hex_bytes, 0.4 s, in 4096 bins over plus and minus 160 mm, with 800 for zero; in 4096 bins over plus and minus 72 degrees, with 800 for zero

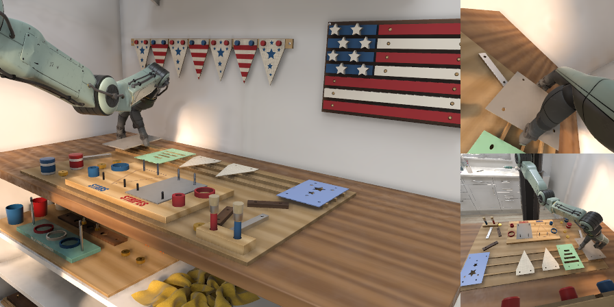R -341 320 1452, 4 100 6, -79 -1 61, 115, tips 19 -12 148, 31 125 149, 8 124 150, -14 49 73. Base. Camera 380, 0 24 97, 100 -2 0

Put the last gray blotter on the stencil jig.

7FC7FB7D58008008001A6800800800800800800800800800800800800800800800
